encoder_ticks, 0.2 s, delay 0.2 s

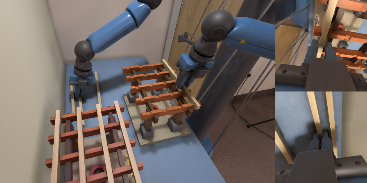R joints -14 24 40 -4 -51 -75, 575 -101 779, 25 1 -97, 97 3 25, 10. L joints -32 -36 133 9 -90 122, 202 102 948, 3 -19 -98, 100 0 3, 23. Torso joints 816. Base. Camera 515 464 1299, -27 -69 -68, -95 30 8
1884,2326,2505,2003,1472,1190,10,1689,1637,3562,2146,1026,3434,23,816,0,0,2048

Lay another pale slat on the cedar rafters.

1883,2312,2539,2003,1452,1189,0,1688,1637,3572,2144,1016,3437,23,816,0,0,2048
